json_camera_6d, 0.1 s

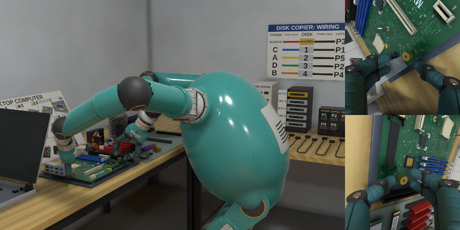R -202 160 1554, -55 78 29, -81 -59 6, 23, tips 0 -20 145, 12 20 147, -12 20 147. L -369 188 1395, -13 63 77, 18 78 -60, 39, tips 0 28 145, 12 -28 146, -12 -28 146. Base. Camera 500, -1 -98 -19
{"right": {"position": [-0.202, 0.160, 1.554], "rotation": [-0.211, 0.200, -0.957, -0.808, -0.587, 0.056], "gripper": 0.023, "thumb": [0.000, -0.020, 0.145], "index": [0.012, 0.020, 0.147], "middle": [-0.012, 0.020, 0.147]}, "left": {"position": [-0.369, 0.188, 1.395], "rotation": [0.975, -0.057, 0.214, 0.178, 0.776, -0.605], "gripper": 0.039, "thumb": [0.000, 0.028, 0.145], "index": [0.012, -0.028, 0.146], "middle": [-0.012, -0.028, 0.146]}, "base": [0.000, 0.000, 0.000]}

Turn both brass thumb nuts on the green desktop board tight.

{"right": {"position": [-0.202, 0.159, 1.557], "rotation": [-0.212, 0.200, -0.957, -0.808, -0.586, 0.057], "gripper": 0.024, "thumb": [0.000, -0.021, 0.145], "index": [0.012, 0.020, 0.147], "middle": [-0.012, 0.020, 0.147]}, "left": {"position": [-0.366, 0.188, 1.396], "rotation": [0.975, -0.057, 0.214, 0.178, 0.776, -0.605], "gripper": 0.040, "thumb": [0.000, 0.029, 0.145], "index": [0.012, -0.028, 0.146], "middle": [-0.012, -0.028, 0.146]}, "base": [0.000, 0.000, 0.000]}
